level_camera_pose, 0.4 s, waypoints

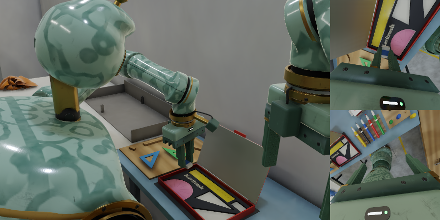R 175 236 336, 0 100 0, 27 0 -96, 110. L 57 433 712, 8 99 7, -75 11 -66, 19. Base. Camera 1369, 0 37 93, 100 0 0
R544559334500600500527500404110 L514608428508599507425511434019 B500500500

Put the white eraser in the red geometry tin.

L535609407514598510420517442015
